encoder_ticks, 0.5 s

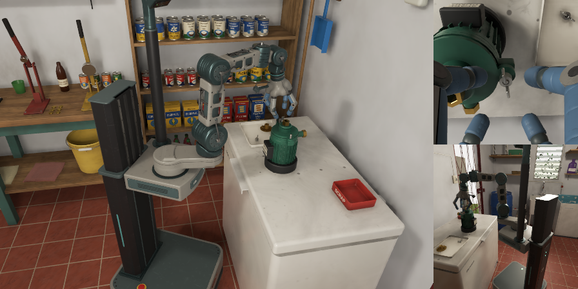R joints -21 -30 -4 100 8 72 -30, 456 328 255, 16 13 -98, 27 95 17, 62, tips 0 -40 157, 41 0 157, 0 40 157, -41 0 157. Torso joints 581. Base. Camera 589 -1018 927, -25 80 -54, 95 31 1
1806,1706,2008,3183,2135,2869,1709,62,0,-40,157,41,0,157,0,40,157,-41,0,157,581,0,0,2048

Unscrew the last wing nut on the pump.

1802,1736,2126,3063,2093,2981,1617,43,0,-30,157,31,0,157,0,31,157,-31,0,157,581,0,0,2048
